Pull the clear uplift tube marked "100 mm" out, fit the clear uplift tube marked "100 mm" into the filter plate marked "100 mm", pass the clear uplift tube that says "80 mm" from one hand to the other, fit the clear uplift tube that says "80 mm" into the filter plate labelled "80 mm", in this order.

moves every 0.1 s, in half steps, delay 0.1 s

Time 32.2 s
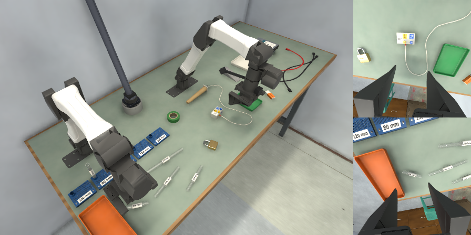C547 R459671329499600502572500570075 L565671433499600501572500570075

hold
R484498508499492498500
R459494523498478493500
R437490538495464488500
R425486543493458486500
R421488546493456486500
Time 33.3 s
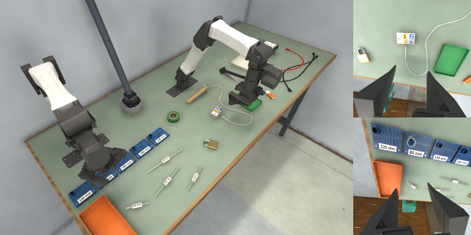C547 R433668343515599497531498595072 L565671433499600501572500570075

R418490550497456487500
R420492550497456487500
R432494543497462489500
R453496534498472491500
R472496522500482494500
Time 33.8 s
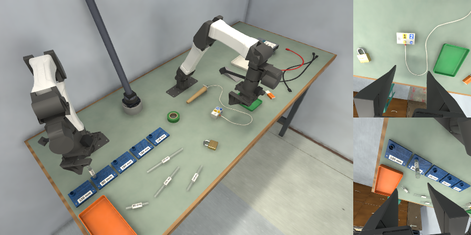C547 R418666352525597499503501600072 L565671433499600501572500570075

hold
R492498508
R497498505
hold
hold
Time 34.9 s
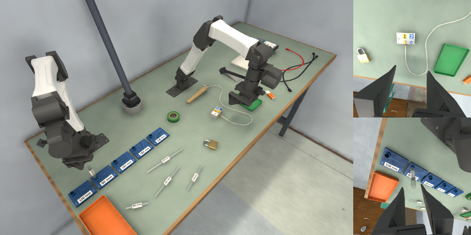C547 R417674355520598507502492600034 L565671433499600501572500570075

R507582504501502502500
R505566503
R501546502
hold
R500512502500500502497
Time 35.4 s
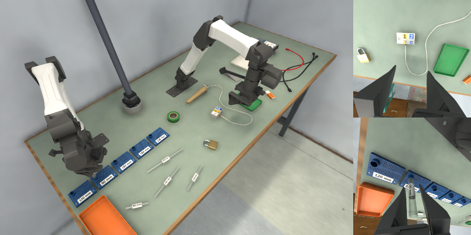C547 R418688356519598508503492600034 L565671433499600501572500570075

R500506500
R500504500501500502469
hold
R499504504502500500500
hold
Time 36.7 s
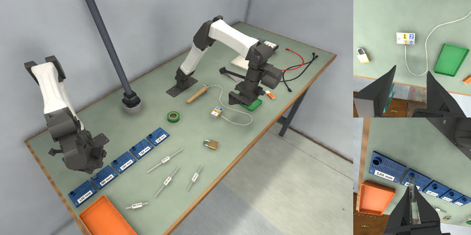C547 R419683354520598505504495600013 L565671433499600501572500570075

R498470510
hold
hold
hold
R533494527500488506500
R567492556499476512500
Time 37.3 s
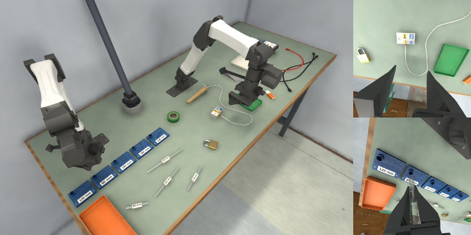C547 R419679355518598507503493600013 L565671433499600501572500570075

R591490580500464516500
R596492588498464518500
R596494586498464518500
R600494587498464518500
R603494585498464518500
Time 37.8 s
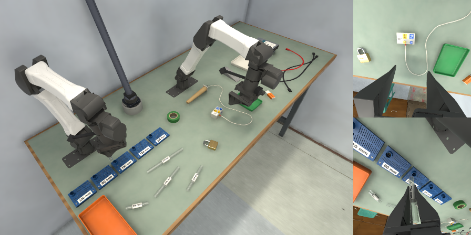C547 R437677371504599510478491597013 L565671433499600501572500570075

R604496586498464516500
R602498587498464516500
R600498589498464518500
R593506583498466516500
R579516573498470516500
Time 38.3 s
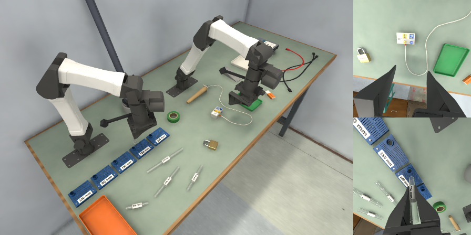C547 R459676388489599507453488588013 L565671433499600501572500570075

R551524552500482510500
R526526527
R507518512
R505510505
hold
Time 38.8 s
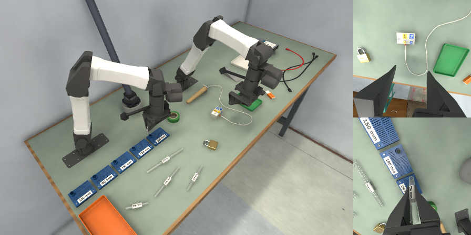C547 R467679397484598506444486582013 L565671433499600501572500570075

R500506502
R500506502
hold
hold
hold
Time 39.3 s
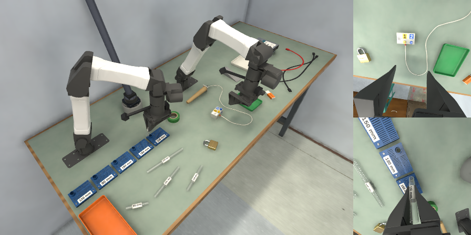C547 R467680397483598506444486582013 L565671433499600501572500570075

R502508509504502501500
R504510516508502500500
R503514513
R500516508
R499516504
R500516502
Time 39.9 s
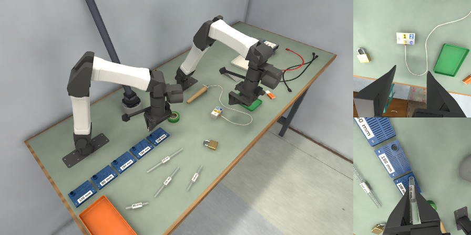C547 R468682398484598509445484582013 L565671433499600501572500570075

R501514502
R505514505500500500500
R519512507499498496500
R533514508498496491500
R543514509500496482500
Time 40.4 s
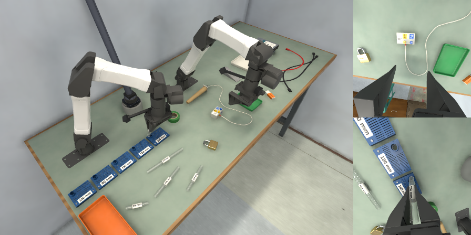C547 R469683399484598508444484581013 L565671433499600501572500570075

R548514508503496472500
R553514509507498465500
R553510511508498461500
R541512508509496455500
R526518502508496452500
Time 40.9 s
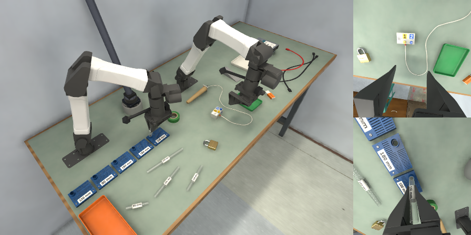C547 R469684399494599510442488581013 L565671433499600501572500570075

R500526500507498465500
R478532497503498480500
R476532498501498494500
hold
hold
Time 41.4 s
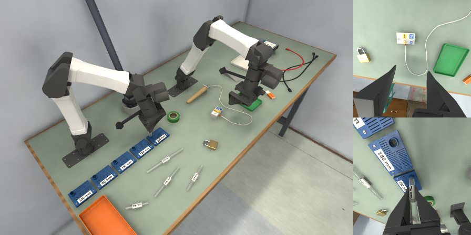C547 R468686398511599513441497581013 L565671433499600501572500570075

R480520499500500508500
hold
hold
R475528500499498514500
R469538499498498518500
R466552498499498522500
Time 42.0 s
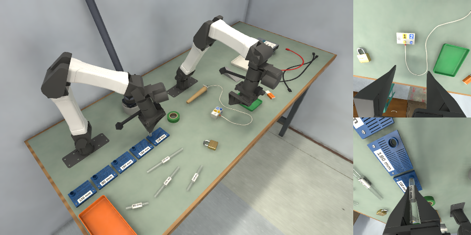C547 R468687398512598512441497580013 L565671433499600501572500570075

R461564499500500525500
R459564500
R459558500
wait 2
R479526501499500512500
R498498501500500502500
R502492500500500500500
hold
R502492500
hold
R500494500
R492512500498498508500
R483530502498498516500
R473550502496498524500
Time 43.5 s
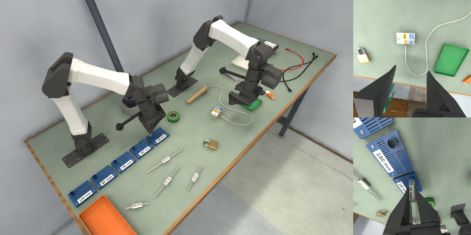C547 R468688398512598513440497580013 L565671433499600501572500570075

R463568501497496530500
R447574497501500529500
R435576494503502528500
R439574497502500527500
R451566500499498531500
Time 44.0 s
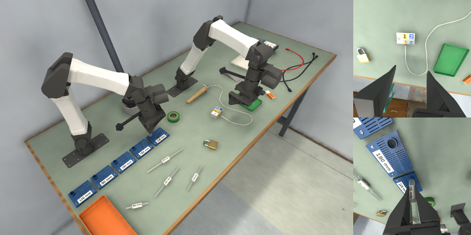C547 R467688398513598513441497580013 L565671433499600501572500570075

R475530500498498518500
R498494501500500502500
R502490500498500500500
hold
hold
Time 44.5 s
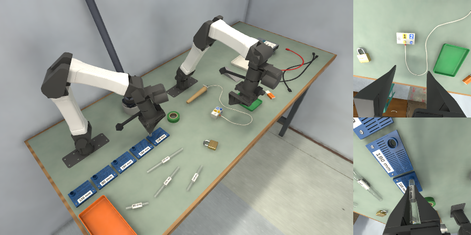C547 R468688398513598513441497580013 L565671433499600501572500570075

R502492500500500502523
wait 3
R498496500
hold
hold
R495470497500500500503 L466494469484504504497
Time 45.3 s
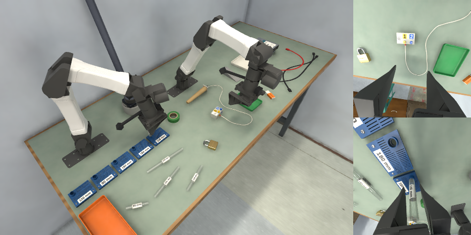C547 R468687398512598513441497580036 L565671433499600501572500570075

R491442494500500500506 L432488440471508509494
R491420496 L407482419460510511500
R491412494500500498503 L398480411458512512497
R489412493500500500500 L396480412455510514500
R489416485 L394482412455510514500
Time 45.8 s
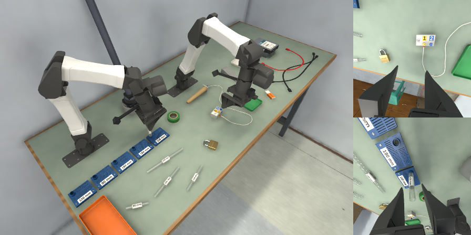C547 R466675397512598513441497580045 L550669419492597479575520563066

R489452452500506502500 L394480412455512514500
R489490411499512504500 L395478410455512514495
R487518379500518506500 L394480412455512514500
R483528368500518506500 L392482413455512514497
R480534365500518506500 L390484413455512514500
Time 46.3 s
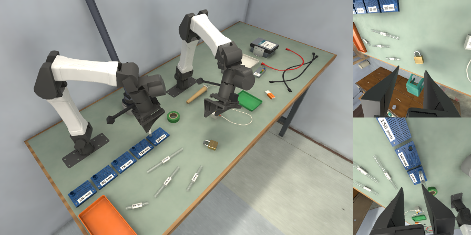C547 R465669382511599511447496585045 L528665400480584450576546546058

R480540365500516506500 L390482413455512514497
R481544368502516507500 L392478411455512514500
R481546368504518507500 L395474410455512514497
R481544370504518507500 L394472412455512514500
R481538368503518505500 L391472415453512513497
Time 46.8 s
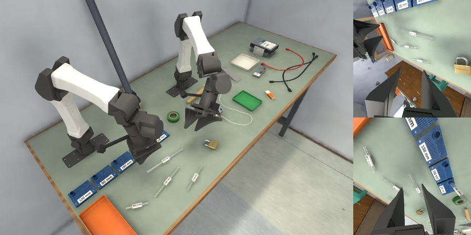C547 R461677353507599509460494591045 L506661380468562428574564522052

R486536367501516504500 L391478417455512514500
R489536370501516504500 L390486419457514514497
R493532397501512502500 L393488418459514515500
R493526430500508502500 L397488419459512515500
R495516462 L415490434466510512500
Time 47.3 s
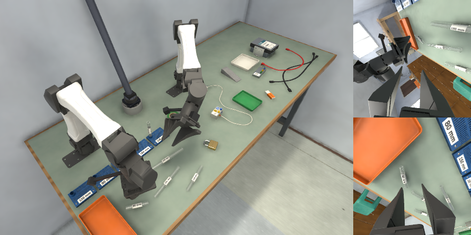C547 R458684329504599510471492595045 L484656362457531416568573492046

R499508479498502500500 L436490449475508508500
R503504488 L462490470484504504500
hold
hold
hold
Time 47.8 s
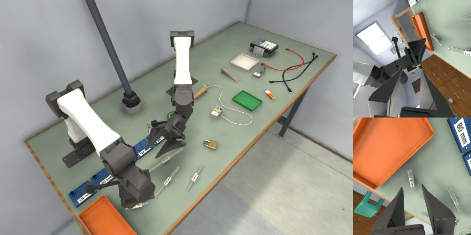C547 R458686326504599509472492596045 L474655354452517414564574479046

R503502495500500500500
L497498495
hold
R499506498500500500494
R500532498500502500500
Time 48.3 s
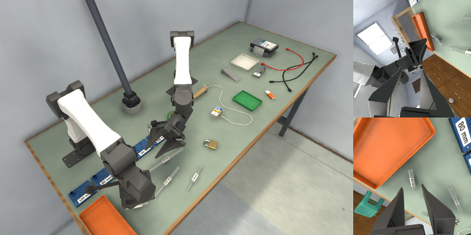C547 R458686325504599509472492596039 L474655354452517414564574479046

R500558500500504500493
R496572501
R496564501
R498546501
R498530500
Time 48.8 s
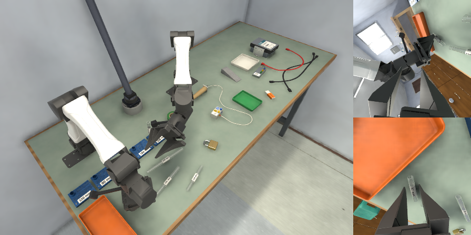C547 R458697325504600509473492596032 L474655354452517414564574479046

hold
R498510501500502500497
R498506501502502500497
R498506501502502500471
hold
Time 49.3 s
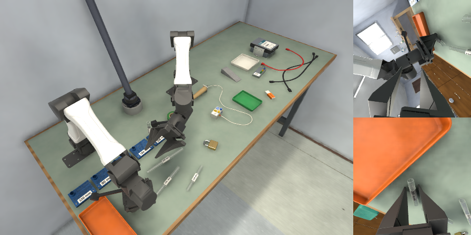C547 R458699325504600509474492596013 L474655354452517414564574479046

hold
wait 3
R500466502
R502430507501502494500
R504412516504504484500
R512414528505506472500
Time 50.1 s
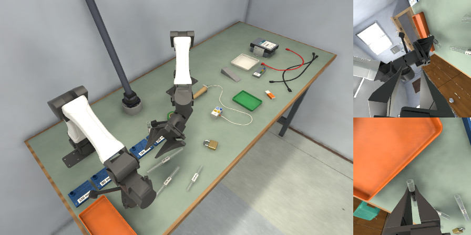C547 R458691326507599510474492596013 L474655354452517414564574479046

R511426538507510465500
R512434542508510461500 L497498495
R510442550510510459500
R512446550512510460500
R512448550512512460500
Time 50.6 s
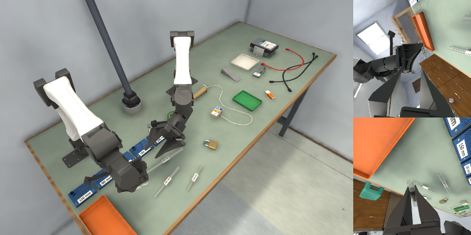C547 R461677335535593514479493597013 L474655354452517414564574479046

R512448550512512460500
R512448550511512457500
R513448548510510459500
R509458537508508467500
R504472526505504479500
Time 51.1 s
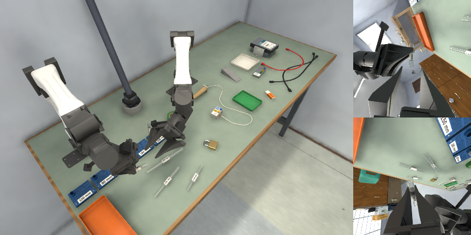C547 R464667345561577516484492598013 L474655354452517414564574479046

R500486516505502489500
hold
R499496506
R497498503500502498500
R497498503
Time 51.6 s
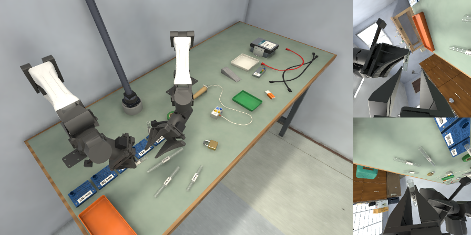C547 R464665346565574517485491598013 L474655354452517414564574479046

hold
hold
L479490476496498507494
L463482458492498515489
L455486448493498513500
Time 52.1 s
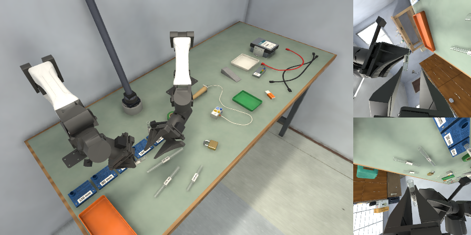C547 R464665347565574517485491598013 L471654351452514413562576478035

L463494452496498509500
L472500462
L482500473498500501465
hold
L501506488
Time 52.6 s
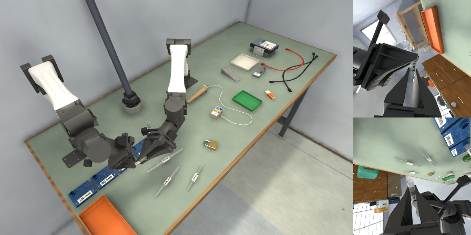C547 R464665346565574516485492599013 L465652345451510414559577476013

hold
hold
hold
R502498507502498499521
hold
hold
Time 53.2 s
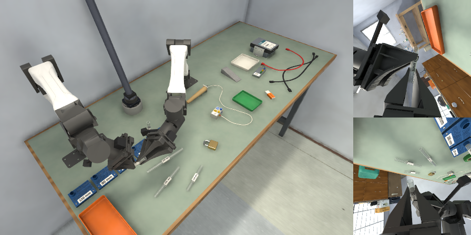C547 R464665346565574516485492599034 L465652345451510414559577476013

hold
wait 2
R475468502
R449438500499500496500
R441412504490500489500
R448402510479500485504 L493510494500498498500
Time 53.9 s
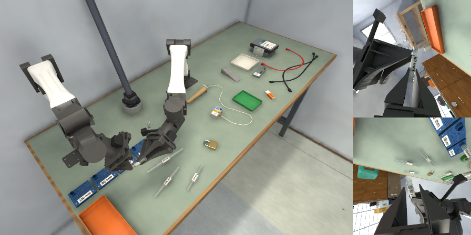C547 R459660346566574516485492599034 L465652345451510413559577476013

R462398521472498481500 L459520500499500485500
R472398528468498478506 L420530507499502471500
R478396530465498475500 L387536513498506458500
R482396531465498475500 L376538519499508454500
R482396533465498475500 L377536521497508452500
